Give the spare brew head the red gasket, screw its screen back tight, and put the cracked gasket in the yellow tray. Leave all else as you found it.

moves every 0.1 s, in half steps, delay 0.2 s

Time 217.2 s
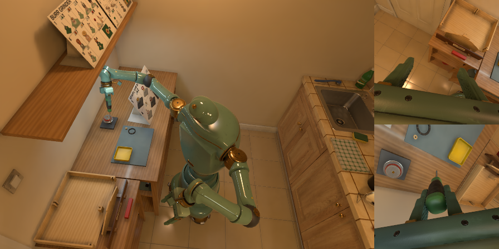C550 R390777514504589454565463434028e454752557 L492752330441579487480500598085e585747328

R580452429452450506500 L499548497
R561462447463462504500 L500524500499500497500
R539476468476476503500
R520488485487488501500
hold
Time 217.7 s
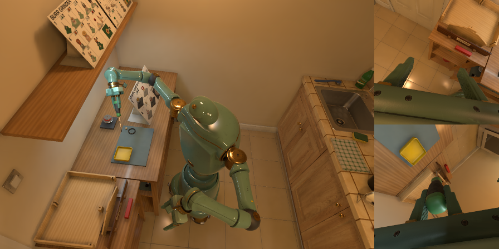C550 R407767498522568430585451479028e459754561 L492764329442581488480500598085e587752327

R501498498
hold
hold
hold
L503498499
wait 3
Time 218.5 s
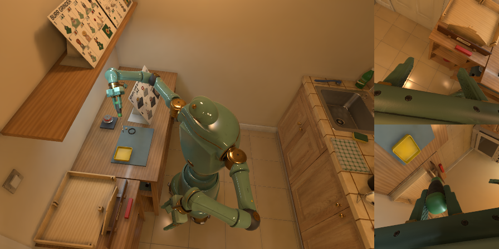C550 R408767497523567429585451481028e459754561 L492764329442581488480500598085e587752327

B500500499
B500500494
B500500487
B500500479
B500500472
B500500465
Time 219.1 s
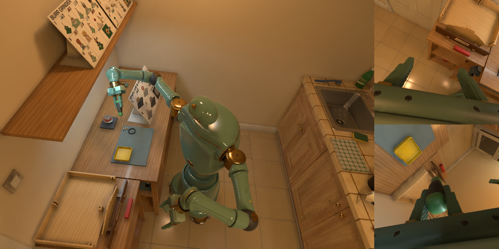C550 R409767503520567429584451478028e463754564 L487764331442581490484500599085e583752326

B500500458
B500500451
B500500445
B501500440
B501500435
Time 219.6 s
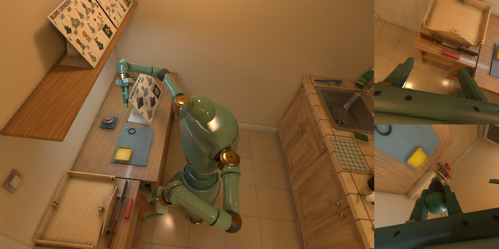C550 R416767523510567427580451466028e475754575 L470764343441581499498500600085e566752324

B500500430
B500500425
B500500422
B500500419
B500500416
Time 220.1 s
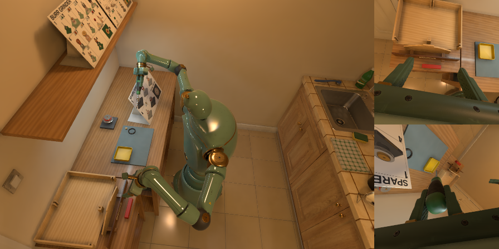C550 R438767560489567427568451445028e512754594 L439764372443581515526500597085e524752328

B501500414
B501500414
B500499413
B500499413
B500500414
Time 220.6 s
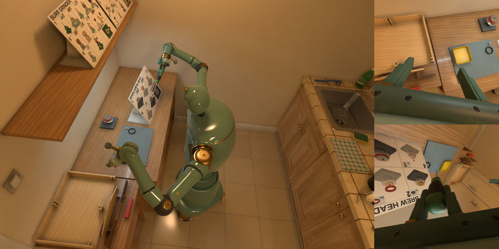C550 R469767589469567432550451429028e546754601 L418764408450581530552500586085e491752340

B500500416
B500500417
B501500420
B501500423
B500500427
